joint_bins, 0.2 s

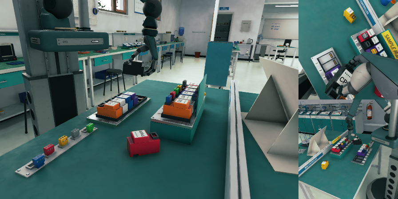R joints -36 28 123 33 -3, 327 213 983, -52 -42 -75, 57 48 -67, 69, tips 15 5 124, 21 89 125, 4 90 125. Torso joints 743. Base. Camera 944 -352 1128, -65 68 -34, 71 70 3

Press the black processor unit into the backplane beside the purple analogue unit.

114 138 137 111 180 144 128 128 128 128 128 128 128 128 128 128 128 128 128
